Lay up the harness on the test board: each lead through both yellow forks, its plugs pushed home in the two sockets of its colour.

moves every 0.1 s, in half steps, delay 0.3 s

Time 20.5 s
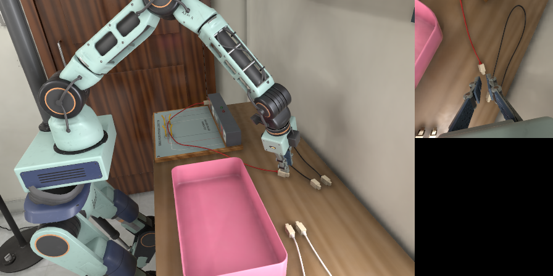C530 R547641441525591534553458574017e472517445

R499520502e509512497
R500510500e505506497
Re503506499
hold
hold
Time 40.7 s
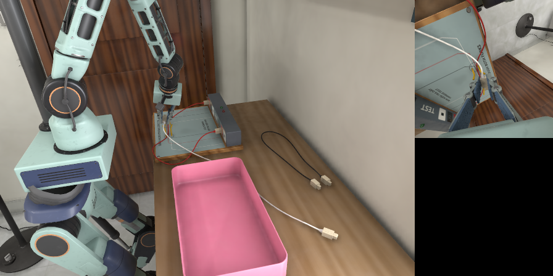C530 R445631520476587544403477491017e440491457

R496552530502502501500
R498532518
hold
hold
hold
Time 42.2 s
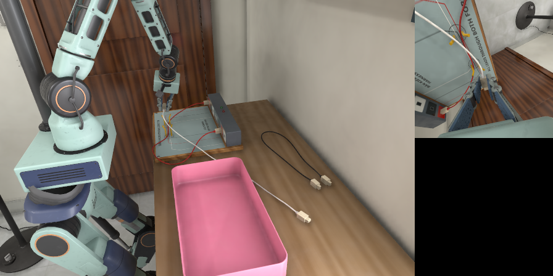C530 R442631547476586544403477492017e439496472

R498530556473528491500
R505506544470536490500e390510580
R510492535467542491500e392514568
R527492521465556493500e395526564
R542490507466572495500e407538560
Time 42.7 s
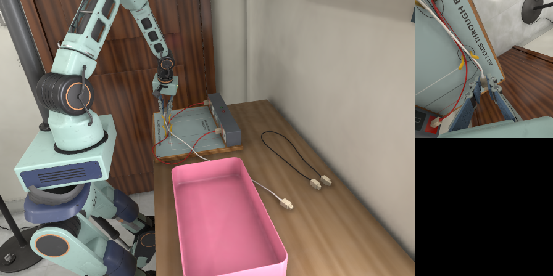C530 R441640562487594532402482513017e425504494

R556488489469580498500
R568492478474584502500
R582498468482584505500
R590502462491578503500
R601504462495570503500
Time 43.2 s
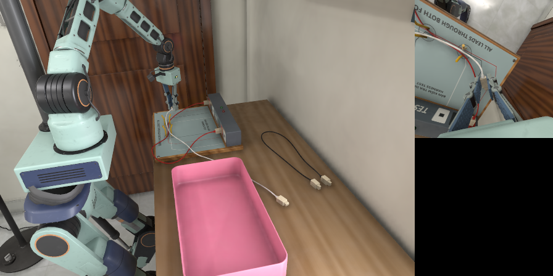C530 R453638563501600505431497573017e407513508

R601508468500554500500e548534514
R586512482501534498500
R564510496501516498500
R544508502501506498500
R528508503
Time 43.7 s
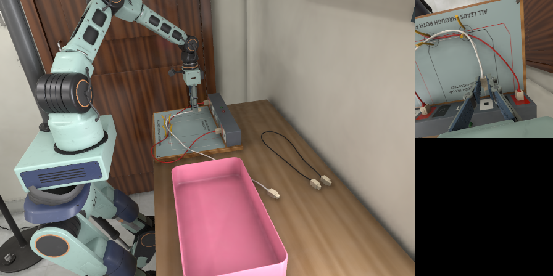C530 R478639555500600500480500598017e417522512

R514504502
hold
hold
R499498502500500500500
R499500502
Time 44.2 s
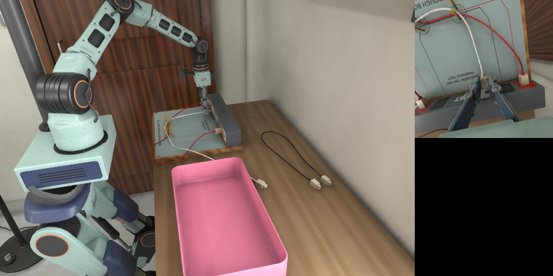C530 R485641555500600500483500599017e422526513

hold
hold
R504500501
R510498501
R514500502499500502500
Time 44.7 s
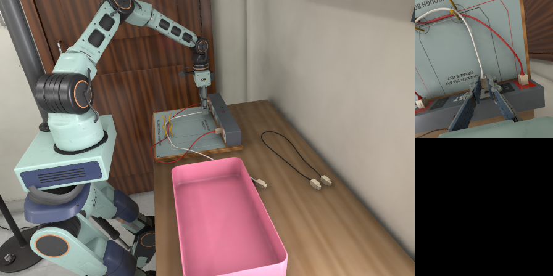C530 R485641556501600500483500599017e422526513

R514500502
R516500503
R520498502
R526500504
R530500506
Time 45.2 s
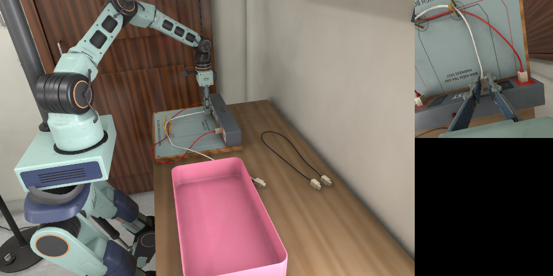C530 R487641556499600499483500599017e425528513

R532500506
R535500507
hold
R527500507503500492500
R511500504
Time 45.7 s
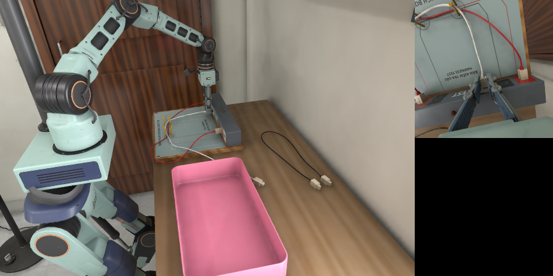C530 R489641556497600499483501599017e428531513

R501500503
R499500502
R500498500
hold
hold
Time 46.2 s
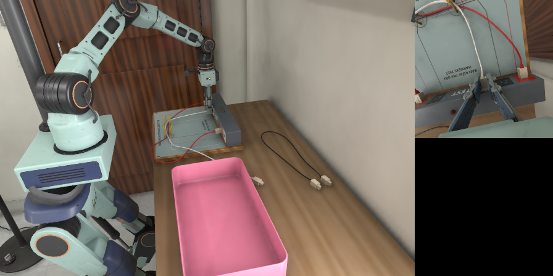C530 R490641556499600500483500599017e426529513

R500498500500500500512
hold
hold
hold
R498498499
R497492501
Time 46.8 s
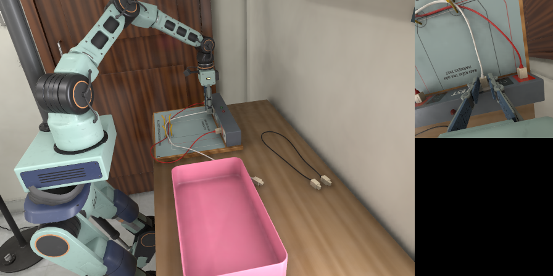C530 R490641556499600500483500599029e426529513

R497468497501502498500
R494434487501504498500
R502422454500510500500e477444474
R522438408497520501500
R537462375496528501496
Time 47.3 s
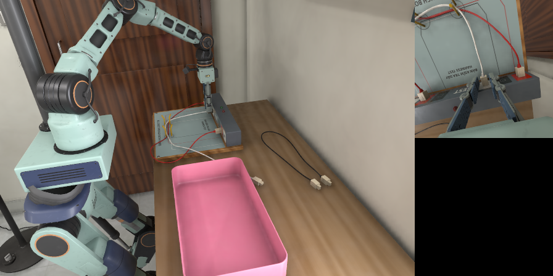C530 R489633555501600500485500599029e424523511

R545476363494532500500
R548484360494534500500e523474470
R549492363493534502500e528484473
R549494364493534502500e536490474
R549496363495534503500e542496474
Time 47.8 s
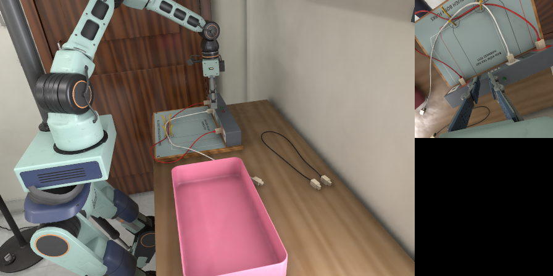C530 R498622524500600497510503599025e425511501

R549498363495534503500
R550500361493534502500
R549506364493534502500
R549512364495534503500e564524471
R550522367495532503500e571534471
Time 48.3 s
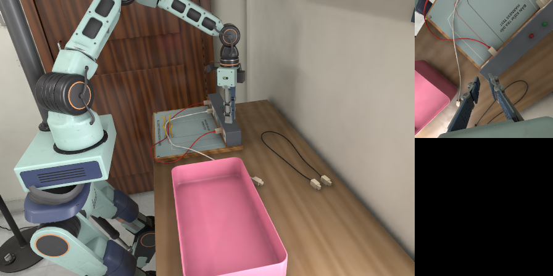C530 R512622487497600493541508591025e438510493

R547536370496530501500e576542466
R542550379496526501500
R535556400497520501500
R527552423497516501500
R518540445498512499500
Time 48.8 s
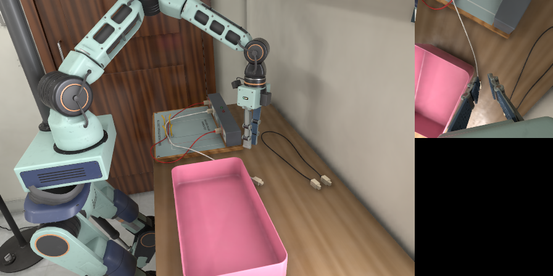C530 R525629452492599491565512575025e458519484

R510524470
R504510487499502497500
hold
hold
hold
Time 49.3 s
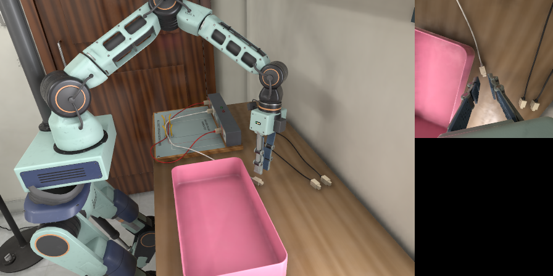C530 R530639438490599491572513568025e467527477

R494508504
R488518511503500499500
R484530516
R484536516503498497500
R486540510
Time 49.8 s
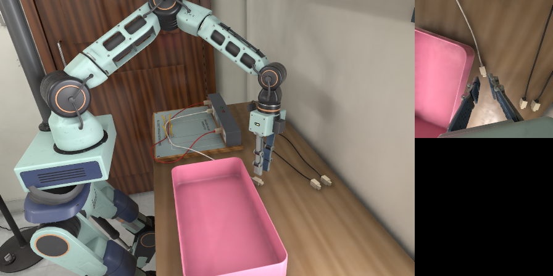C530 R529641439491599491572513568025e467527478

R491536503e504516508
R496530501
R498520499
hold
hold
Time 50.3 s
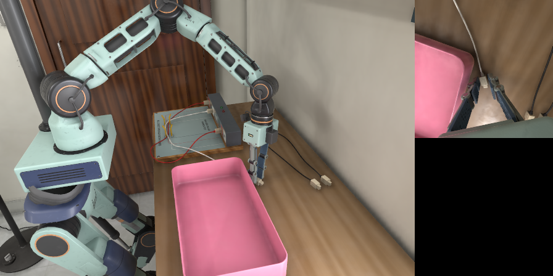C530 R526650441492599493571511569025e468530479

R500504500500500500475
R501502503
hold
hold
hold
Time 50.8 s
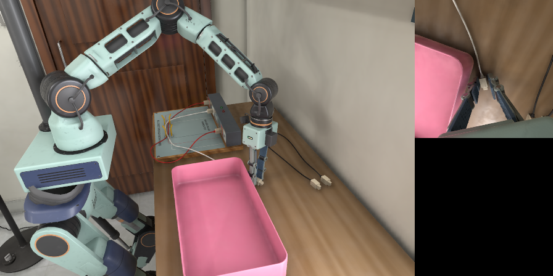C530 R526651442493599493571510569019e468530479

hold
hold
R501494504501482498500
R502486507503460499500
R501476511503438499500
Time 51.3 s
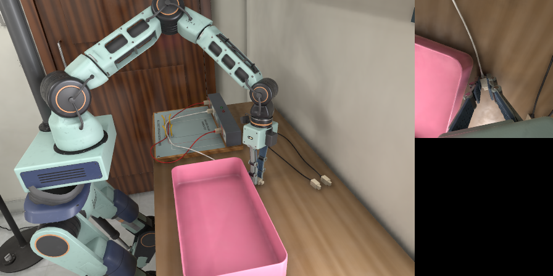C530 R526651442492599493571510569017e468530479

R504472514505420497500
R504470520505412497500e482454477
R505472523506410500500e485458474
R505478531508412502500e490466472
R503482541510416501500e490470472
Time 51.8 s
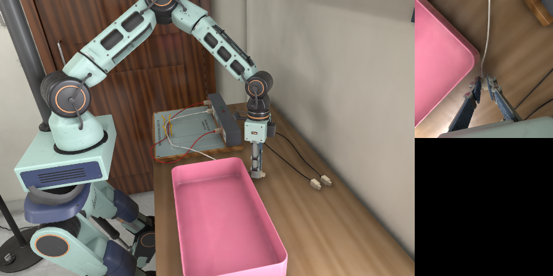C530 R527645445499600494519506598017e464520475

R479480571508438501500
R447476596504462501500
R416474601499482502500
R396480586499494502500
R379486566502502501500
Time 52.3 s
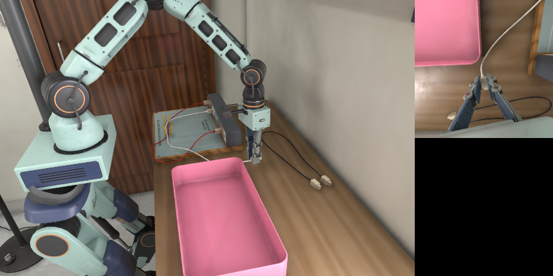C530 R522639461501600500457500590017e457510473

R372490551502506501500e416452512
R375492554501512503500
R389494569499522504500
R455500578499532502500
R524508580499538502500
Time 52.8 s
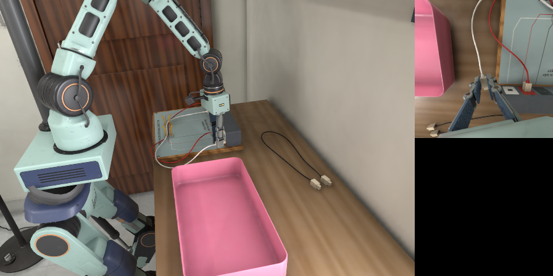C530 R493635477501600500457500590017e439499477

R558520559501530503500
R556528533502516501500
R538526512503506499500
R523522506
R510512501
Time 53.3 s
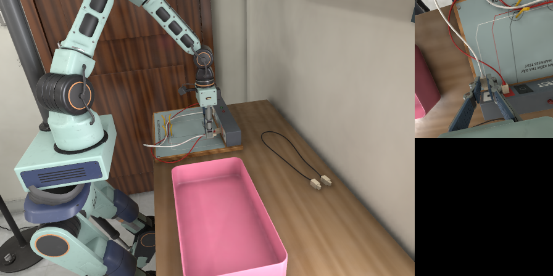C530 R492638496499600499483501598017e433504489

hold
hold
R500500500
hold
hold
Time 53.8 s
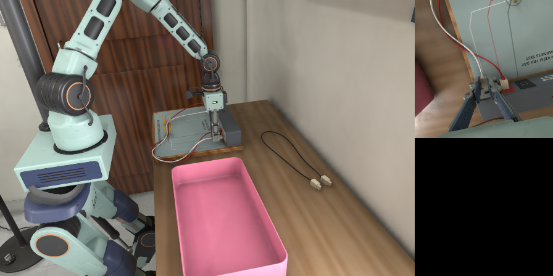C530 R495641496500600500484500599017e436506490

R504500501
R510498501
R514498502
R514498502
R515500501e504510508
R518500502
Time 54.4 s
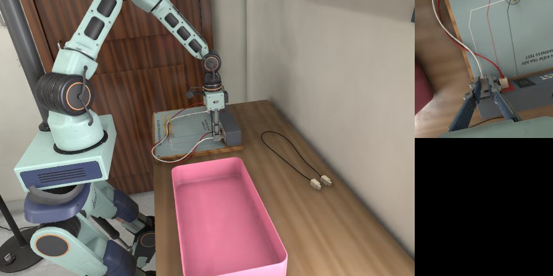C530 R496641497500600500484500599017e436507490

R522500503
R526500504
R530502506
R534502507
R530502506
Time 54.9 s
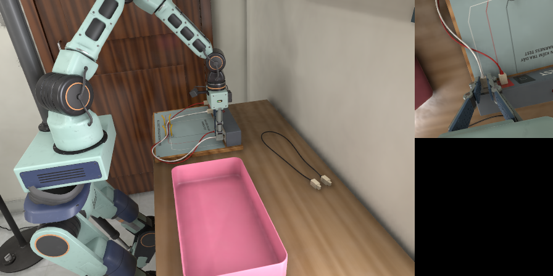C530 R498641497498600500483500599017e438509492

hold
R520502504
R506502502
R502502501
R502500501
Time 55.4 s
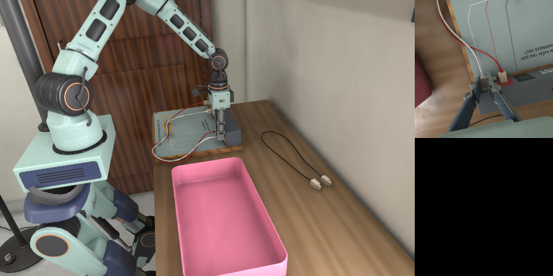C530 R499641497497600499483500599017e439510492

R502500501
hold
R502500501501500498512
hold
R498500499500500500500
hold
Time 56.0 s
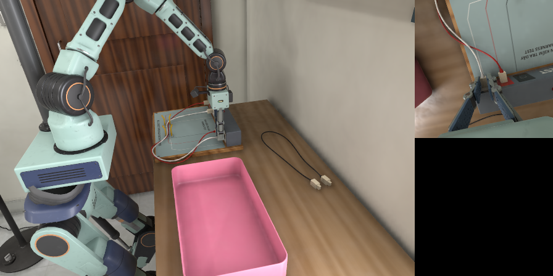C530 R499641497500600500483500599017e438509491

hold
R499498502
R497492501
R497466495500502500500
R499432489502506501500
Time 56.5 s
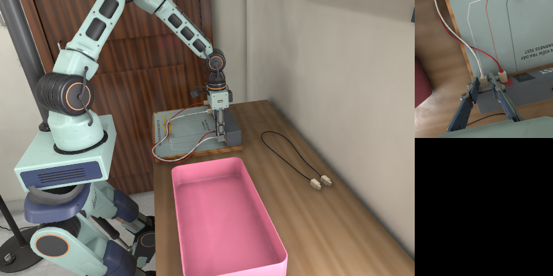C530 R499641497500600500483500599029e438508491

R523434468506520500500
R560464438513538500488
R591492416516550501500e565514462
R596506414517554499500
R598512414516554495500
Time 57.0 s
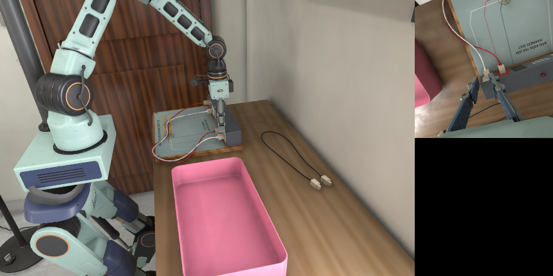C530 R502629492501600503494497600029e434502486

R598512412517554493500
R601512411516556490500
R598510414516554490500e558534458
R598512414514554488500
R598514414513552487500
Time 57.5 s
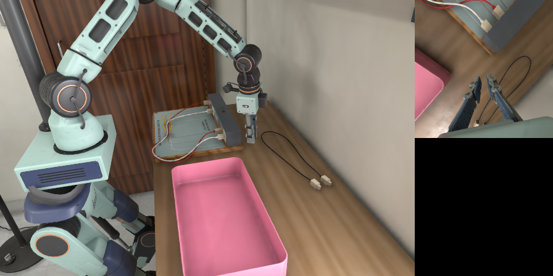C530 R532631467510598518547479586017e457510472

R601516411511552487500
R600518413509548486500
R595520417507542485500
R581518428504534489500
R566516442503526490500e530546478
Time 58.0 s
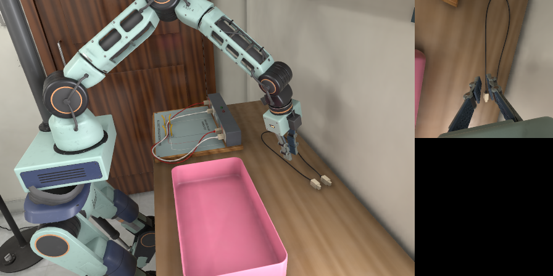C530 R559635443529594520578465552017e472522460

R547512459501518492500e521534486
R528508478500512494500
R513502494
hold
hold
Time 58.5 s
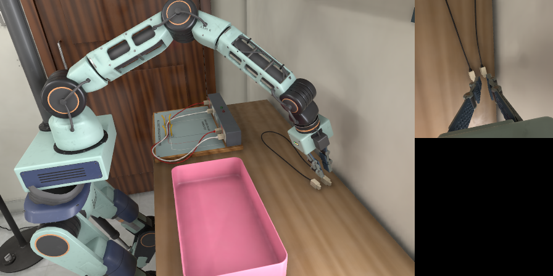C530 R575639429539591516585458532017e479532454

R499504504
R503516518
R505532531499498502500
R505540531
R504538520
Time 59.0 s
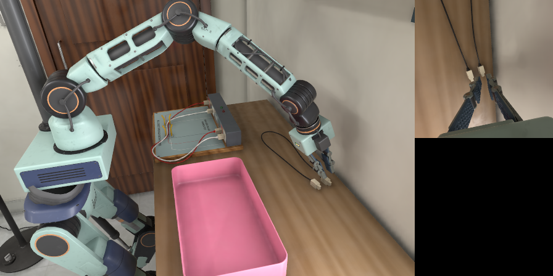C530 R575640430540590515584457532017e479533454

R502530507
R502520501
hold
R497508501500500500500
hold
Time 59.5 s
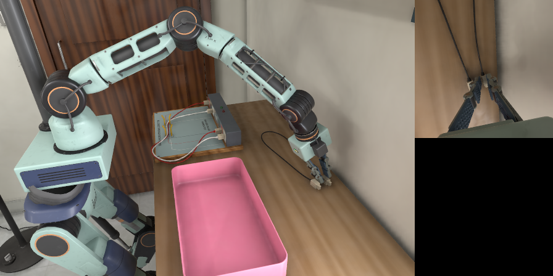C530 R576648435539591515585458533017e481538456

hold
hold
R502506501
R503506503499500502505
R507506504499500504500
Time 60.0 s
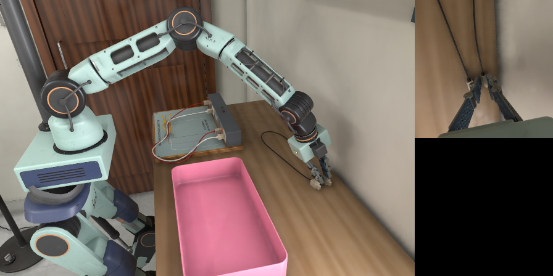C530 R576648435540590515584457533017e481538455

R509508505498500506500
R513510506498498508500
R515510505497498510495
R519508506496500513500
R520510509495500515500
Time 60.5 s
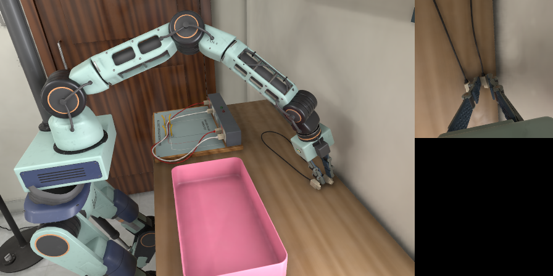C530 R578649436537592514585460533022e482542456

R517508506492500516500
R511506504493500515500
hold
R504504501499500502500
hold
